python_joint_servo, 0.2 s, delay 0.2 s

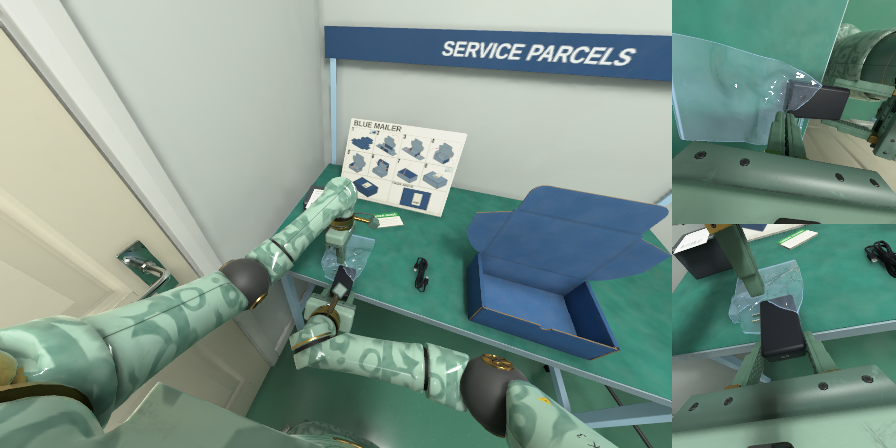R joints 47 -6 -98 80 20 -109 -46, 437 96 18, 84 -3 -54, -3 -100 0, 54. L joints 51 3 -30 63 86 -141 -13, 526 117 54, -17 -6 -98, -98 9 17, 2. Torso joints 349. Base. Head 16 45. Camera 141 22 588, 68 20 -70, 28 -96 0
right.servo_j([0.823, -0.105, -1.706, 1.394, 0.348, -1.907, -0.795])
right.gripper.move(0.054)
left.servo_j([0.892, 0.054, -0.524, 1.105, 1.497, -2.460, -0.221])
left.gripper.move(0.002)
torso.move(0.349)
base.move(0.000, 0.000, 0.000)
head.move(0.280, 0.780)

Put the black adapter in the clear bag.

right.servo_j([0.859, -0.122, -1.702, 1.333, 0.351, -1.845, -0.818])
right.gripper.move(0.047)
left.servo_j([0.895, 0.065, -0.494, 1.112, 1.567, -2.490, -0.211])
left.gripper.move(0.000)
head.move(0.278, 0.780)
